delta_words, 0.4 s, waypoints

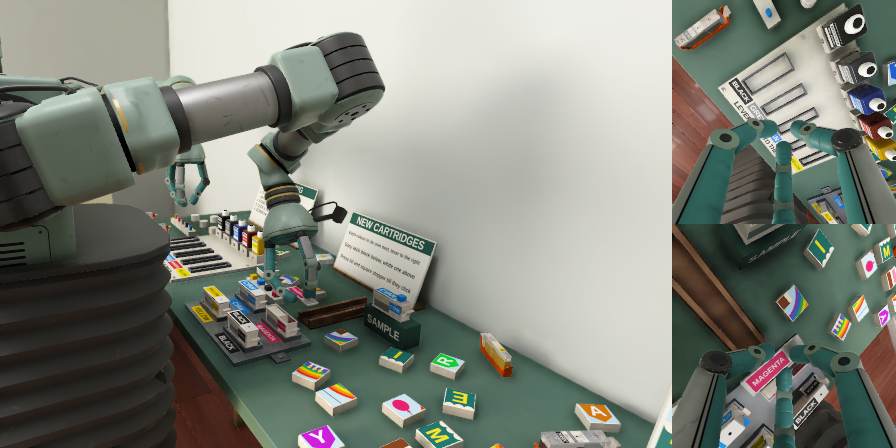R -38 321 750, 27 87 -41, -51 -23 -83, 19, tips 0 -20 146, 13 7 144, -16 9 146. L -346 261 1131, 0 100 0, 83 0 55, 17, tips 0 16 147, 14 -8 147, -14 -9 146. Base. Camera 390, 1 26 97, 100 -5 0

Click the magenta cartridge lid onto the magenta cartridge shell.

R left 30 down 6 near 23 tipaway 0 close 14t500502499i500500500m503496498 L right 0 open 1t500500500i500500500m500500500 B500500500
